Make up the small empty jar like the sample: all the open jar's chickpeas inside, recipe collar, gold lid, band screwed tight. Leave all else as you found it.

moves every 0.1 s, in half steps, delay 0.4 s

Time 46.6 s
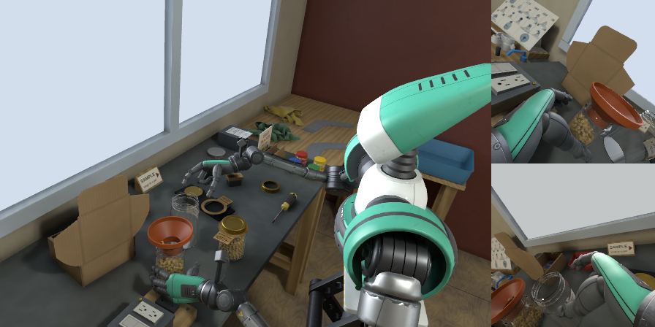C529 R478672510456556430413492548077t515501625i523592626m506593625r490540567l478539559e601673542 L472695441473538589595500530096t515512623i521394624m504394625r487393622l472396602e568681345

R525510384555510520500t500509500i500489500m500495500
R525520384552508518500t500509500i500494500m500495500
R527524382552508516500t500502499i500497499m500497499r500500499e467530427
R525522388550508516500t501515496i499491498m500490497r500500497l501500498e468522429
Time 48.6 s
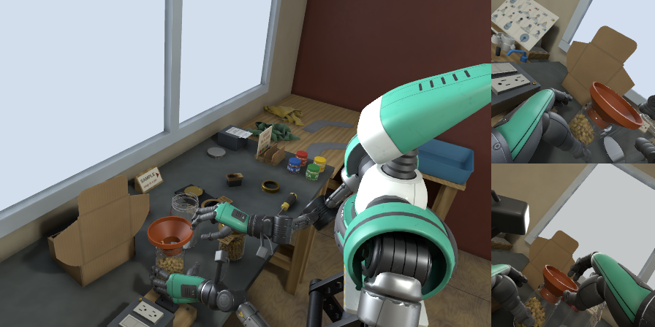C529 R485672454428567517434426514027t515526625i524568625m506568625r490540566l478539559e582687509 L472695441473538589595500530096t515512623i521394624m504394625r487393622l472396602e568681345

R478520505
R486514504
R494506501
hold
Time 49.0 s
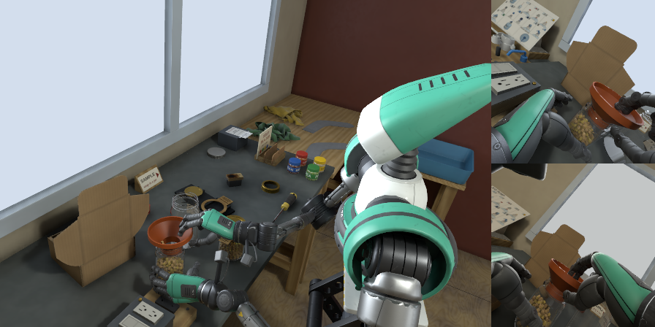C529 R477680456428567518435426514027t515526625i524568625m506568625r490540566l479539559e581686509 L472695441473538588595500530096t515512623i521394624m504394625r487393622l472396602e568681345

hold
hold
hold
hold
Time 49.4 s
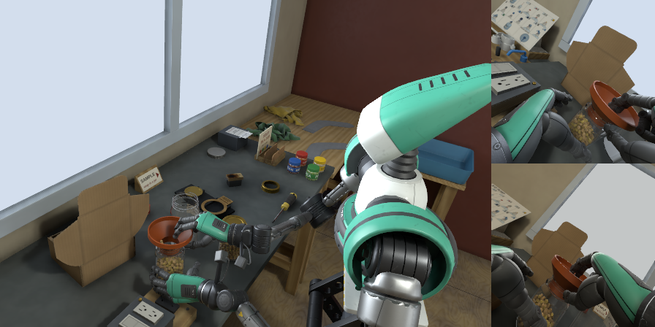C529 R474682456428567517435426514027t515526625i524568625m506568625r490540566l479539559e579686510 L472695441473538589595500530096t515512623i521394624m504394625r487393622l472396602e568681345

Rt500507500i500495500m500495500
hold
Ri500495500m500495500
Rt499500499i500495500m500495500
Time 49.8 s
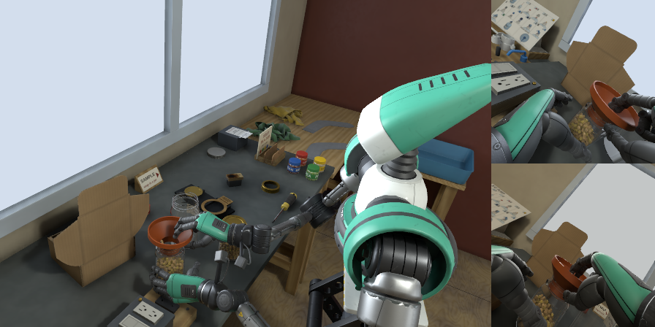C529 R474682456428567517435426514027t515526625i524568625m506568625r490540566l479539559e579686510 L472695441473538589595500530096t515512623i521394624m504394625r487393622l472396602e568681345

Ri500495500m500495500
Ri500495500m500495500
Rt500499500i500495500m500495500
Ri500495500m500495500
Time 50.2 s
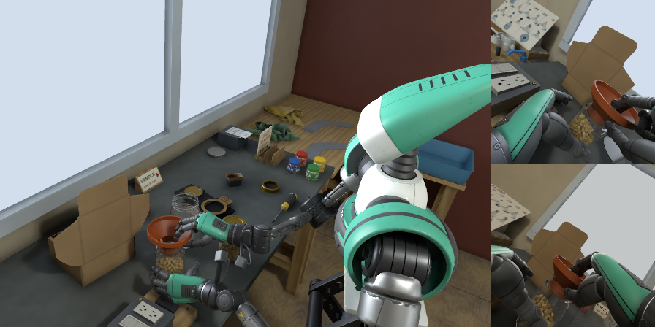C529 R474682456428567517435426514016t516532625i524563625m506563625r490540566l478539559e579686510 L472695441473538589595500530096t515512623i521394624m504394625r487393622l472396602e568681345

Ri500495500m500495500
Rt500501500i500496500
Rt501506499i499498499m500498499
Rt501512497i499496498m499497497r500500497l500500498
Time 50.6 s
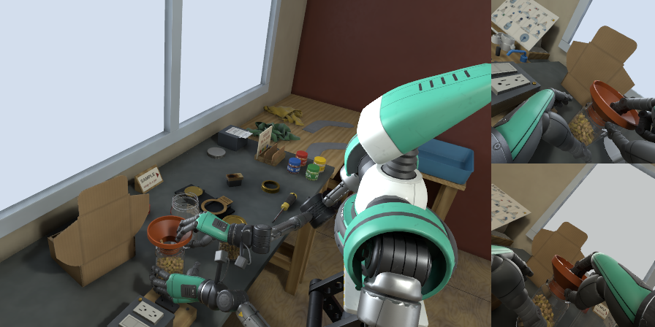C529 R474682456428567517435426514012t515530624i524557626m506556626r490540566l478539559e579686510 L472695441473538589595500530096t515512623i521394624m504394625r487393622l472396602e568681345

Rt502517495i498494497m499494496l501500497
Rt501514495r500500497
Rt501513496i498494498m500494498r500500497l501501498
Rl501500498
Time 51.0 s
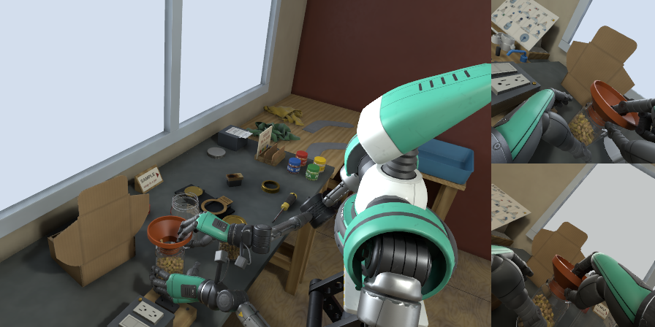C529 R474682456428567517435426514005t515532624i523552625m506552625r490540566l478539559e579686510 L472695441473538589595500530096t515512623i521394624m504394625r487393622l472396602e568681345

R500496500i499493497r500500497l500500498
R500492500t501514495i499492497m499494497l500500498
R500486502496502502500r500501497l500500498
R502480502495504505500
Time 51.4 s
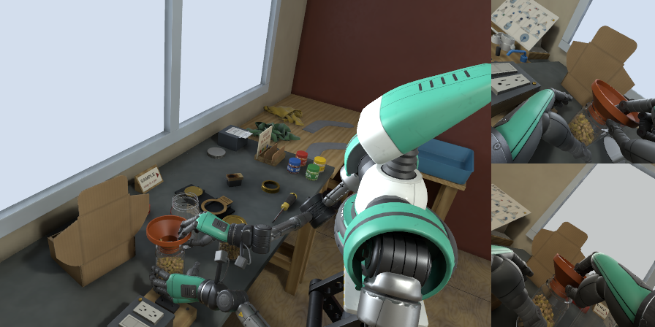C529 R474682456428567517435426514000t516536623i522551625m506550624r490540562l479540556e579686510 L472695441473538589595500530096t515512623i521394624m504394625r487393622l472396602e568681345

R504484504491502511500r500501498l500501498
R507492505486502520500
R509502507481500526500
R511506507479500531500r499501499l500501499
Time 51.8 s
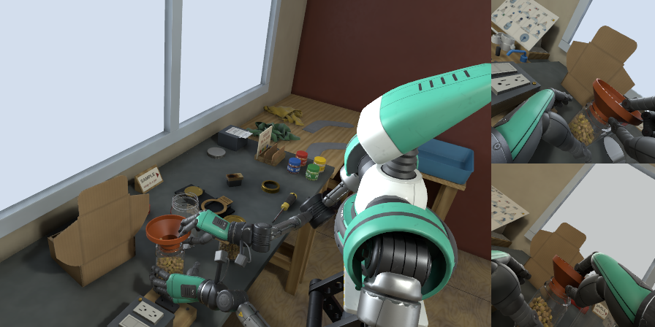C529 R474680457427566517435425516000t516536623i523550625m505550624r490541559l479540553e579686509 L472695441473538589595500530096t515512623i521394624m504394625r487393622l472396602e568681345

R511508509479500531500
R511508507481500528500
R509506505486500522500r500501499
R504504502491500511500
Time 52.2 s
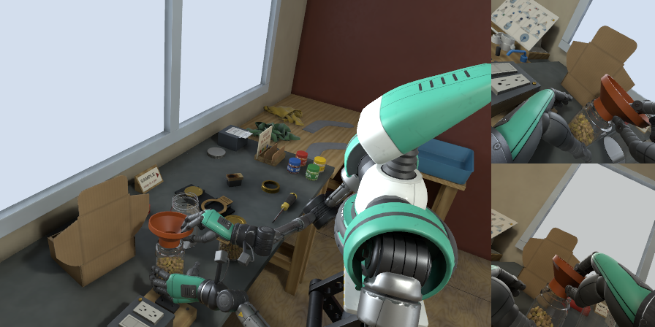C529 R475678457418556511448419525000t516536623i523550625m505550624r490541557l478541552e582687510 L472695441473538589596500530096t515512623i521394624m504394625r487393622l472396602e568681345

R500500500496500504500
R500498500
hold
hold
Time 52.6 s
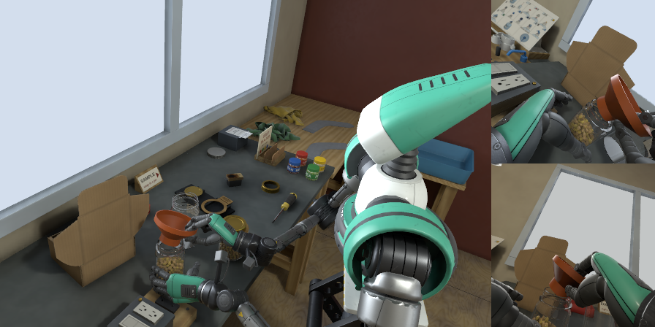C529 R477679458409541505463414535000t516536623i523550625m505550624r490542556l478542551e587688512 L472695441473538589595500530096t515512623i521394624m504394625r487393622l472396602e568681345

hold
hold
R500494500504500496500
R498488498507500491500e490496503
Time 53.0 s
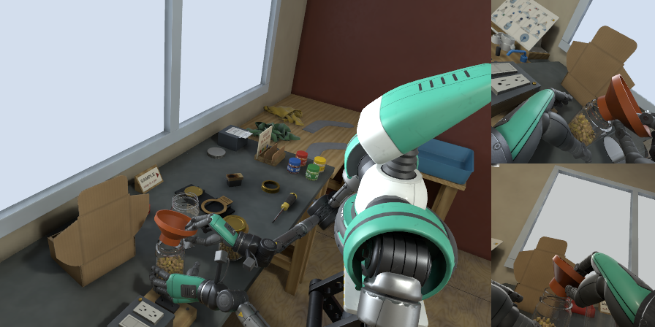C529 R477679458409540505464414535000t516536623i523550625m505550624r490543556l478542551e587688512 L472695441473538589595500530096t515512623i521394624m504394625r487393622l472396602e568681345

R494480497512500482500
R491472495515500476500
R489460493519502472500
R487450493523502469500
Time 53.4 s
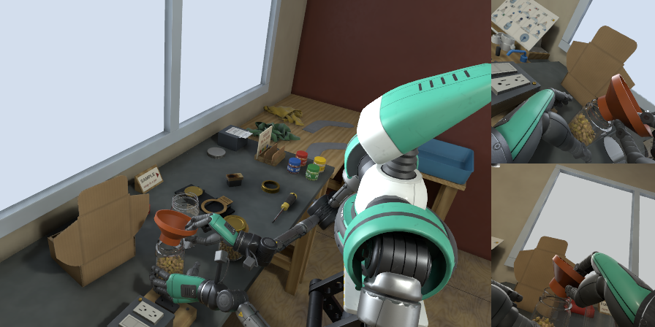C529 R477679458410542505462414534000t516536623i523550625m505550624r490543556l478542551e587688512 L472695441473538589595500530096t515512623i521394624m504394625r487393622l472396602e568681345

R490438497519502472500
R493422505514506478500e449480478
R494408521509510487500e447476480
R496398535505514493500e441466497
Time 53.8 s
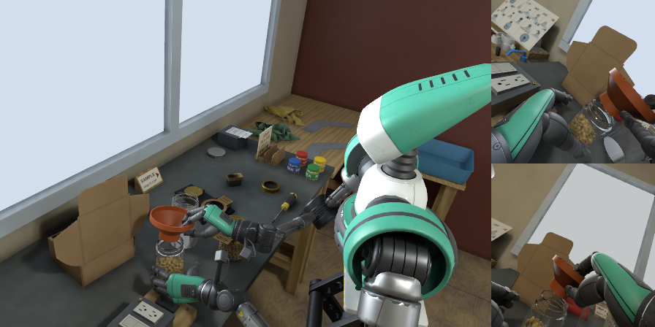C529 R475673458419557512447419524000t516536623i523550625m505550624r490543556l478542551e583687510 L472695441473538589595500530096t515512623i521394624m504394625r487393622l472396602e568681345

R494400553502516498500e436452522
R492408567502518500500e440444539
R492424586500520500500e460454541
R491440598500520500500e485478528
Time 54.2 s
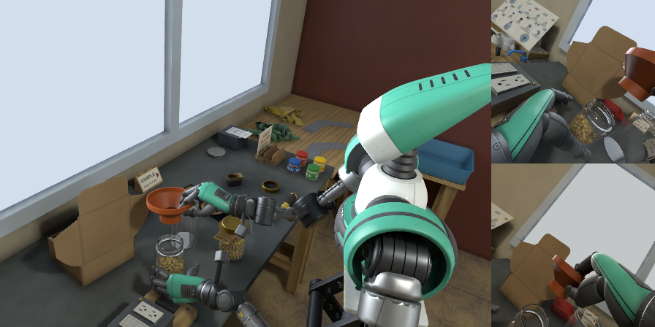C529 R474656461428567521437425521000t516536623i523550625m505550624r490543556l478542551e572683505 L472695441473538589595500530096t515512623i521394624m504394625r487393622l472396602e568681345

R490458608500518500500e505494528
R491478612500518500500t500514496e517496538
R492496618502518502500
R490508620502516502500
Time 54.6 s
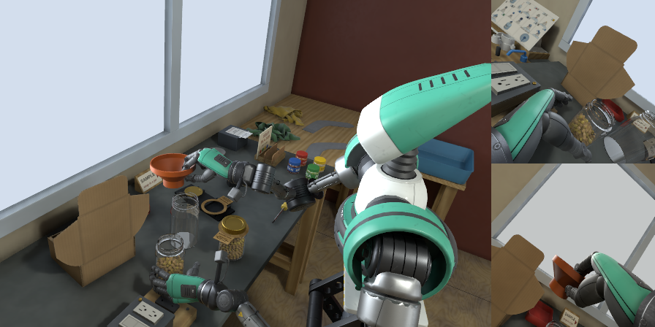C529 R473638476433567531440426529000t516536623i523550625m505550624r490543556l478542551e561673512 L472695441473538589595500530096t515512623i521394624m504394625r487393622l472396602e568681345

R490520618500514500500
R489528616500514500500e540500548
R491534614500514502500e542498547
R491540614500514500500e543498541
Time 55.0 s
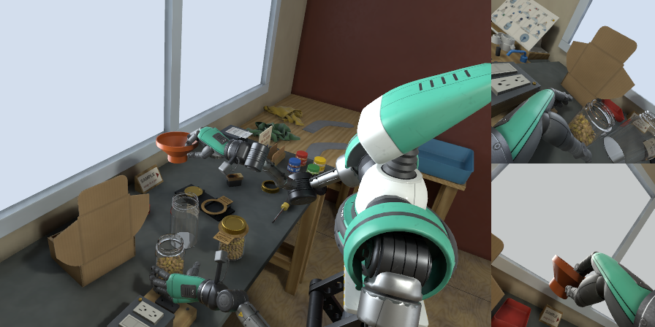C529 R471634501437567540444425536000t515536624i523550625m505550624r490543556l478542551e564672520 L472695441473538589595500530096t515512623i521394624m504394625r487393622l472396602e568681345

R491546612500514500500e542498533
R491550610500512500500e538498530
R490554608500512500500e535498526
R490558606500512500500
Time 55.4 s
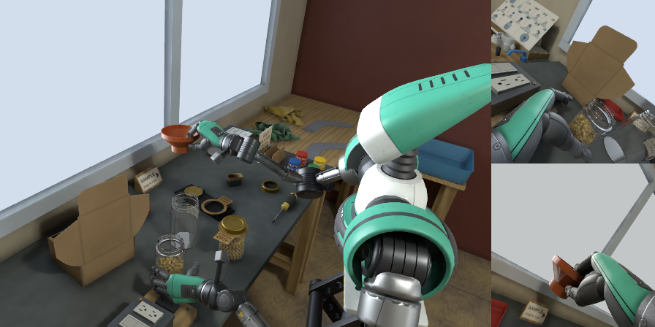C529 R469641526441567546448426542000t515536624i523550625m505550624r490543556l478542551e573672530 L472695441473538589596500530096t515512623i521394624m504394625r487393622l472396602e568681345

R492558604500512502500
R492564602502512500500
R492566602502512500500
R491570598500512500500e503496506
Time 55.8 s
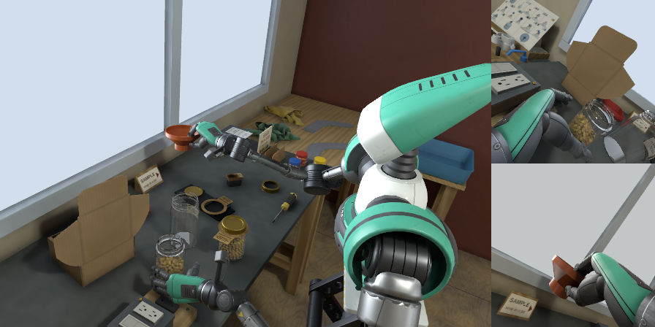C529 R467652550446567551451426546000t515536624i523550625m505550624r490543556l478542551e581671536 L472695441473538589595500530096t515512623i521394624m504394625r487393622l472396602e568681345

R491572596500512502500e495496505
R491572594500512502500e486496498
R492578589500512500500
R492578586500512500500
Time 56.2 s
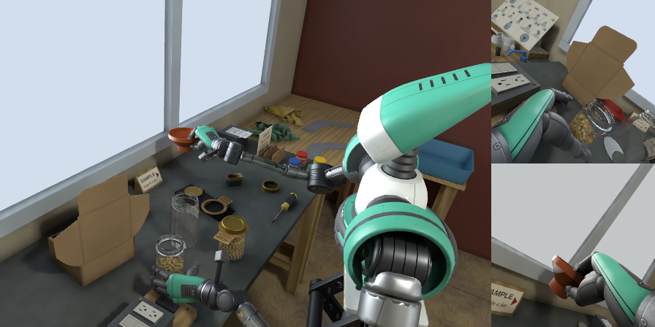C529 R465666572450567555455426550000t515536624i523550625m505550624r490543556l478542551e584671538 L472695441473538588595500530096t515512623i521394624m504394625r487393622l472396602e568681345

R492576573500512500500
R493564559502512500500
R494546539502510500500
R497530523t501514495i498491496
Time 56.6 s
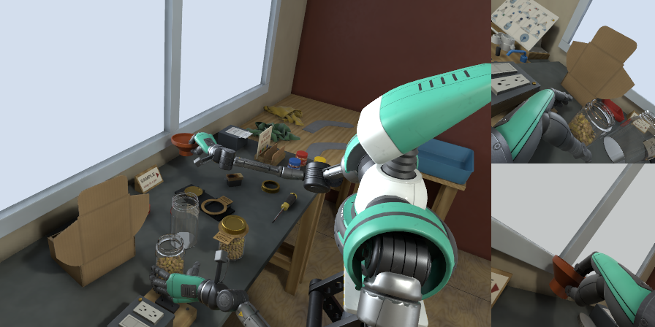C529 R464682592455567559460426554000t515536624i523550625m505550624r490543556l478542551e581670538 L472695441473538588595500530096t515512623i521394624m504394625r487393622l472396602e568681345

R497514508500502502500
hold
hold
hold
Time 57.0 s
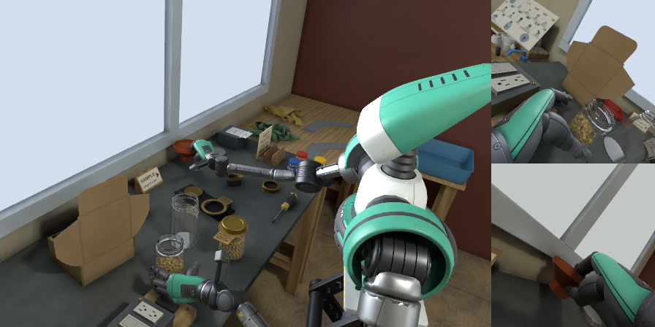C529 R463695604460567563464426556000t515536624i523550625m505550624r490543556l478542551e573668534 L472695441473538588595500530096t515512623i521394624m504394625r487393622l472396602e568681345

R500504500500500498500
R500512500502500498500
R502522500504500498500
R502530500504500496500
R500530498
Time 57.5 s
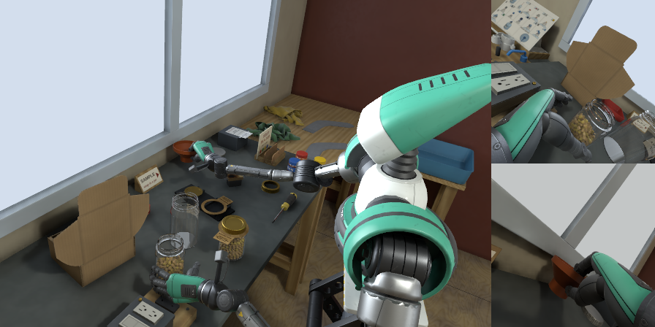C529 R463696605460567563465425557000t515536624i524550625m505550624r490543556l478542551e571667534 L472695441473538589595500530096t515512623i521394624m504394625r487393622l472396602e568681345

R500524498502500498500
R500516500
R500508500
hold
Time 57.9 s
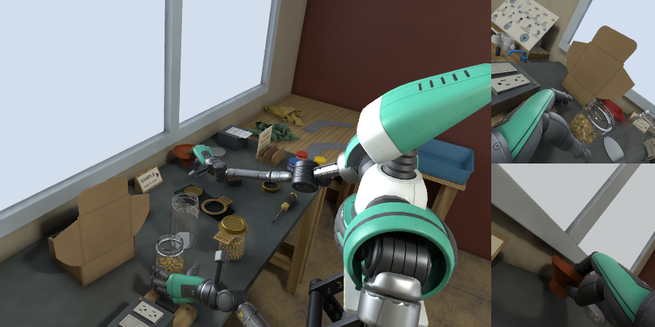C529 R463701605462567564463425555000t515536624i524550625m505550624r490543556l478542551e569667533 L472695441473538588595500530096t515512623i521394624m504394625r487393622l472396602e568681345

hold
hold
hold
R502500500
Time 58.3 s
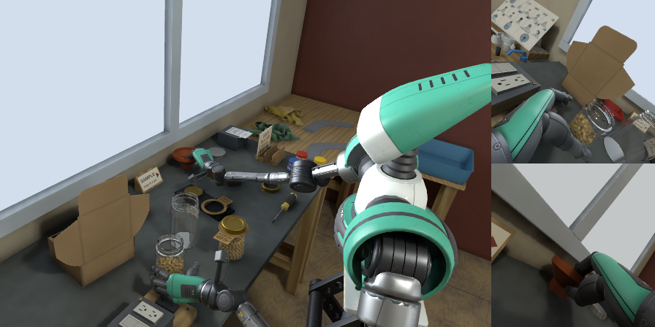C529 R463705605462566564462425555000t515536624i524550625m505550624r490543556l478542551e567666531 L472695441473538589595500530096t515512623i521394624m504394625r487393622l472396602e568681345

R502502500
R500506500
R500508500
R500508500
R500508500
R500508500
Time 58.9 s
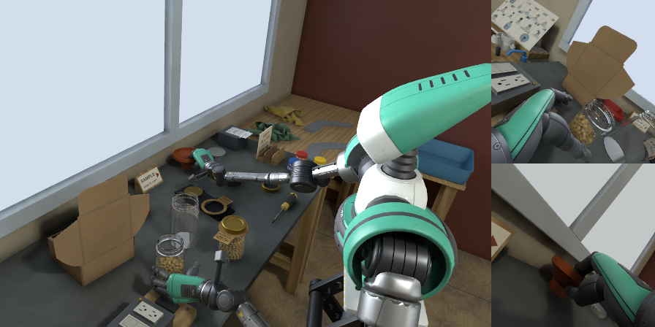C529 R463705605462566564462425555000t515536624i524550625m505550624r490543556l478542551e567667531 L472695441473538589595500530096t515512623i521394624m504394625r487393622l472396602e568681345

R502508500
R502508500
R500508500
R500500500
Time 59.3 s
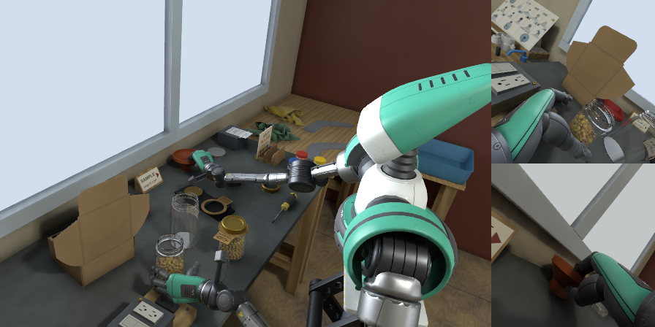C529 R463707605462566564462425555000t515536624i524550625m505550624r490543556l478542551e566666530 L472695441473538589595500530096t515512623i521394624m504394625r487393622l472396602e568681345

hold
hold
hold
hold
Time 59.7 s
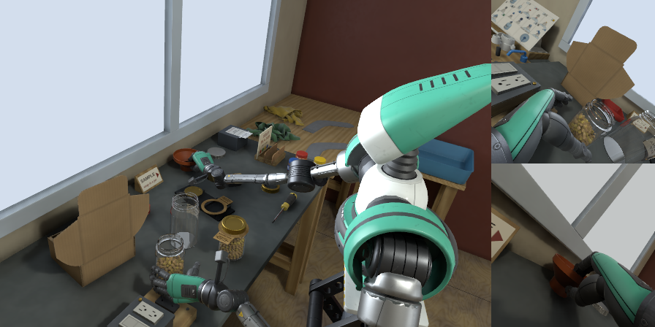C529 R463708605462566565463425555000t515536624i524550625m505550624r490543556l478542551e565665530 L472695441473538589595500530096t515512623i521394624m504394625r487393622l472396602e568681345

hold
Rt501511496i497493497m500494497
Rt500504499i499497499m500498499
R500500500t500499500i501500500m500501500
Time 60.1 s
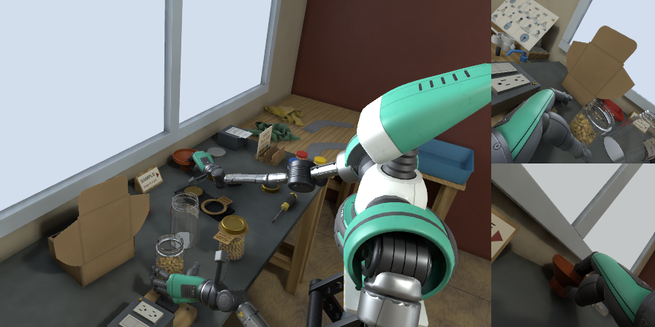C529 R463708605462566564462425555000t515536624i524550625m505550624r490543556l478542551e565666530 L472695441473538589595500530096t515512623i521394624m504394625r487393622l472396602e568681345

Rt500499500i501501500
R500500500500502500500t500498500i500502500m500502500
R500498500t500498500i500503500m500502500
R502496496t500495500i500507500m500507500r500500501l500500501
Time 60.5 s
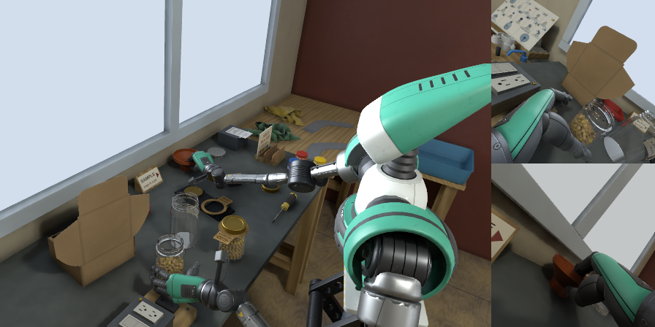C529 R463708605462566564462425555000t515536624i523550625m506551625r490543556l478542551e565666530 L472695441473538589595500530096t515512623i521394624m504394625r487393622l472396602e568681345

R503492494t500490500i500514500m500514500r500500503l500498504
R509486487500498500500t500486500i500518500m500518500r500499504l500499503
R513476476t500483500i500520500m500519500r500498506l501498505
R522462461498496496500t500482500i500519500m501518500r500499504l500500503
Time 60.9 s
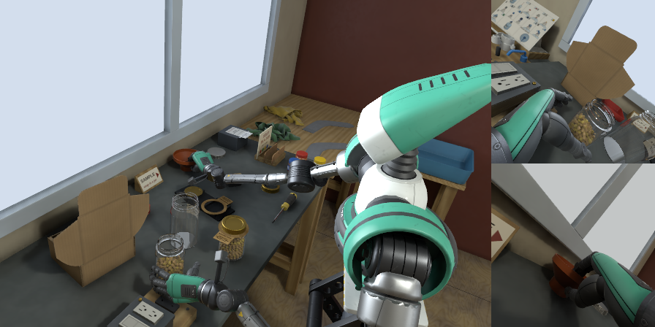C529 R463708605463566565463425555005t515533624i524553625m506553625r490543556l478542551e565666530 L472695441473538589595500530096t515512623i521394624m504394625r487393622l472396602e568681345

R526450449493494491500t500482500i500518500m501518500r500501504l500500503
R531442434486488485500t500482500i500517500m500518500r500500502l500500502
R533440422480482480500t500483499i500517500m500518500r500500502e568504532
R536446409475476473500t500486498i500516499m500517500l501500501e559490539
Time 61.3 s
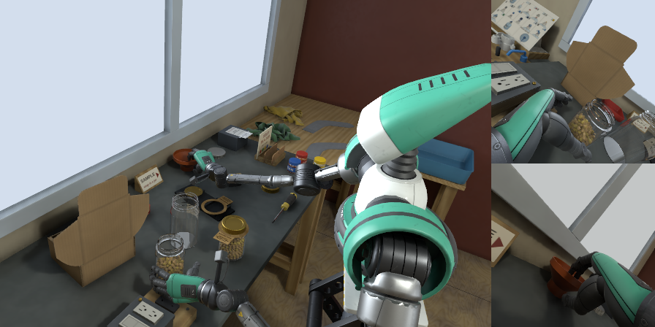C529 R465704601462567564462426555043t515516624i524575625m506575625r490541561l478540556e571669531 L472695441473538589596500530096t515512623i521394624m504394625r487393622l472396602e568681345

R535456399470472467500r500499501l501500501e543482537
R536470393470472467500i500505499r500499501e528482531
R536480391470472467500t500498500r500499501l500499501
R536496391468472465500
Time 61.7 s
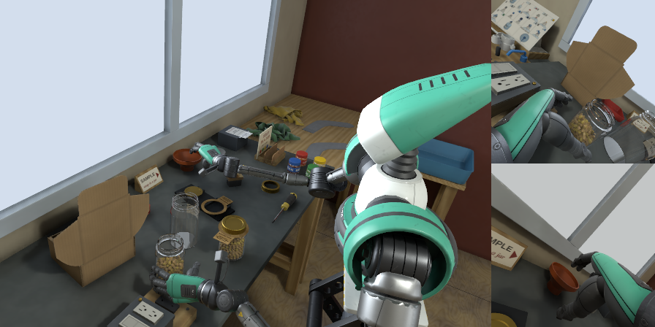C529 R472692586465577552449437558089t515494624i524598625m506598625r490541564l478540558e586674536 L472695441473538589596500530096t515512623i521394624m504394625r487393622l472396602e568681345

R534508395468472465500
R532518408470474469500
R525524425473476473500
R516522446479482478500
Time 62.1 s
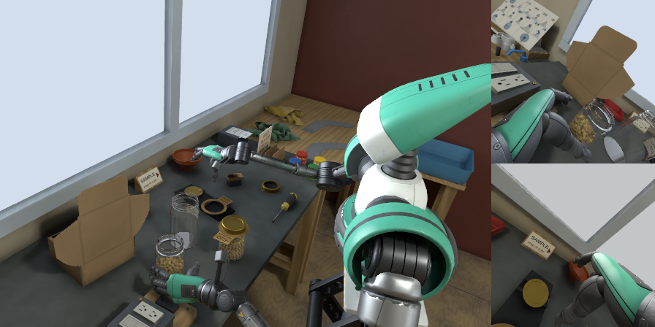C529 R480687562476593528425464556096t515487623i524606624m506606625r490540566l478539559e593671543 L472695441473538589596500530096t515512623i521394624m504394625r487393622l472396602e568681345

R510516467486490485500
R504510483491496493500
hold
hold
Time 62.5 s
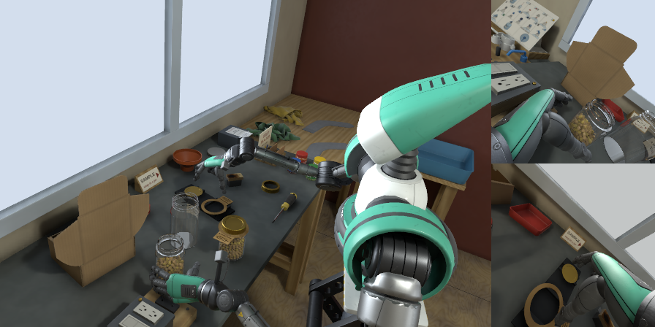C529 R487691543494600506411492545096t515487623i524606624m506606625r490540566l478539560e593670543 L472695441473538589595500530096t515512623i521394624m504394625r487393622l472396602e568681345

hold
R504510502
R508524501
R512542501
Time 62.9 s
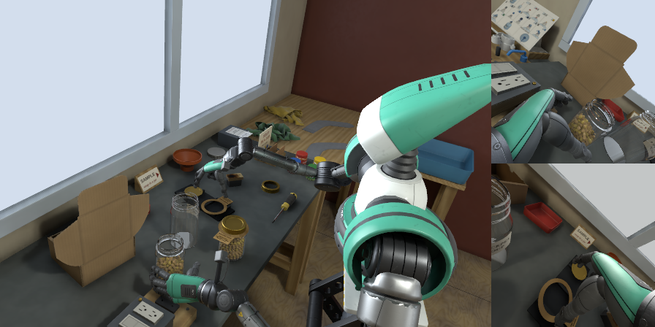C529 R488693539498600501409498542096t515487623i524606624m506606625r490540566l478539560e592671542 L472695441473538589595500530096t515512623i521394624m504394625r487393622l472396602e568681345

R514554500
R514554498
R510546499
R506534499
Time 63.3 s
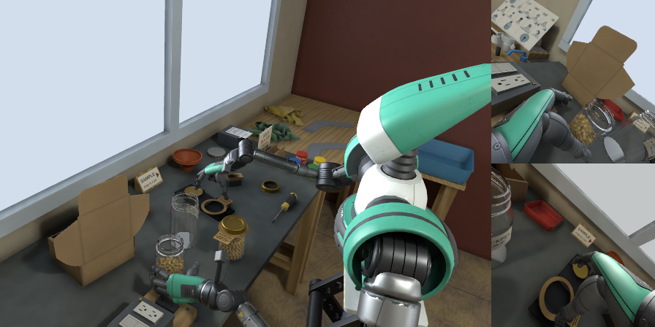C529 R489697540498600501409498542096t515487623i524606624m506606625r490540566l478539560e593671542 L472695441473538589595500530096t515512623i521394624m504394625r487393622l472396602e568681345

R502526500500500498500
R500518500
R500516500
R500512500
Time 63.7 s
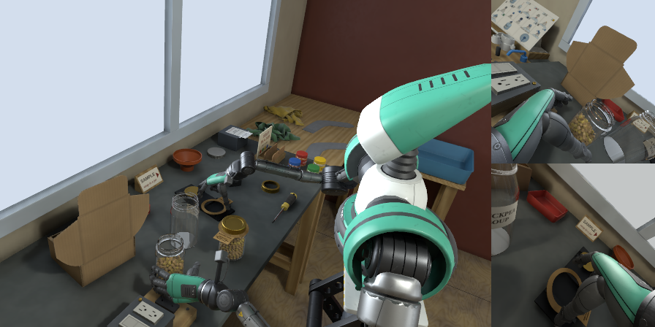C529 R491707540498600501409498542096t515487623i524606624m506606625r490540566l478539560e598673541 L472695441473538589595500530096t515512623i521394624m504394625r487393622l472396602e568681345

R500508500
hold
hold
R500500500
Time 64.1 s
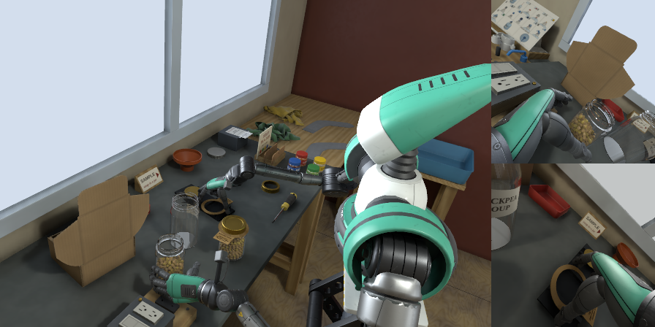C529 R491712540499600501409499542096t515487623i524606624m506606625r490540566l478539560e598674540 L472695441473538589595500530096t515512623i521394624m504394625r487393622l472396602e568681345

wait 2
R500504500
R500506500
R502506500m500501501
R502506500
hold
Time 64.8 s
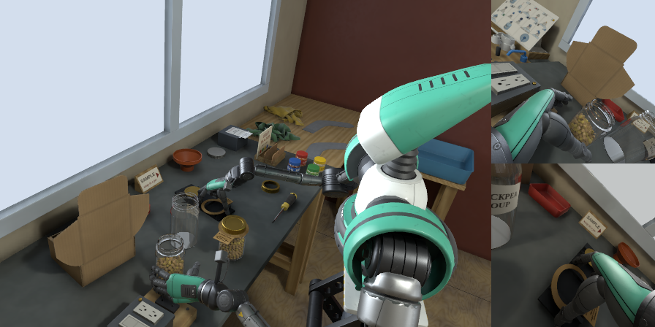C529 R491712540499600501409499542096t515487623i524606624m506606625r490540566l478539560e598675540 L472695441473538589595500530096t515512623i521394624m504394625r487393622l472396602e568681345

hold
R500500500
R500496500
hold
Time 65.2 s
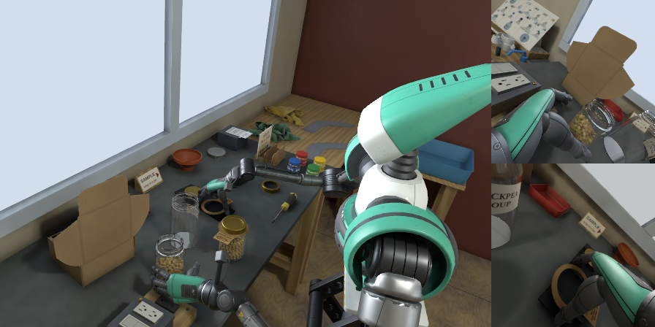C529 R491712540498600501409497542096t515488623i524606624m506606625r490540566l478539560e599675540 L472695441473538589595500530096t515512623i521394624m504394625r487393622l472396602e568681345

hold
hold
R502498500t500503501i500493502m500497500
Rt500505501i500491501m500494499
Rm500495500
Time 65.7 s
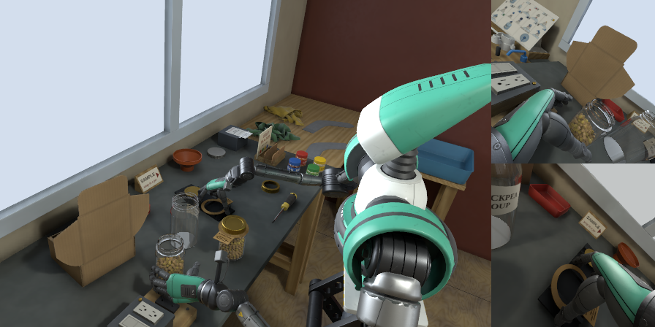C529 R491712540499600501409499542096t515487623i524606624m506607626r490540566l478539560e598675540 L472695441473538589595500530096t515512623i521394624m504394625r487393622l472396602e568681345

Rt500505501m500495500
Rm500499500
Rt500508502i499497501m500497500r500500499l501500499
Rt500510502i499495501m500497500r500500497l501501497
